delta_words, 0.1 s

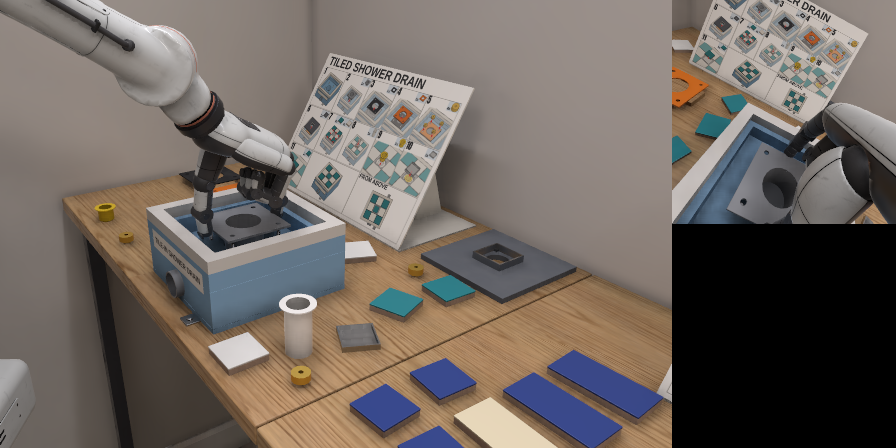R -136 384 883, -11 98 16, 81 0 58, 68, tips 21 5 177, 21 125 178, 9 64 89, -15 61 79, -31 59 72. Base. Camera 492, 0 41 91, 100 -1 0

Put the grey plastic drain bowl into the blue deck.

R down 5 close 15t501515500i501486500m500500500r500500500l501500500
